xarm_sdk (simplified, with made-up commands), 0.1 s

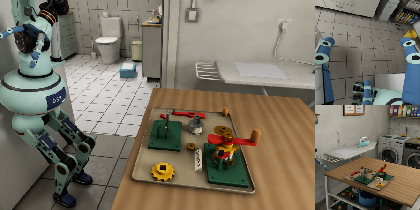R 197 -269 269, -11 -78 -62, -97 22 -11, 142, tips 0 -82 147, 71 41 147, -71 41 147. Base. Camera 878 -828 479, -26 84 -48, 95 31 2
arm.set_servo_cartesian([197.5, -268.8, 269.2, -169.8, -50.9, -110.9])
arm.set_gripper_position(850)
arm.move_thumb(0.0, -81.8, 146.7)
arm.move_index(70.7, 40.8, 146.7)
arm.move_middle(-70.7, 40.7, 146.7)
base.move(0.0, 0.0, 0.0)

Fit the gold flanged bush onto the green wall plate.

arm.set_servo_cartesian([207.4, -258.5, 257.1, -155.8, -42.8, -129.1])
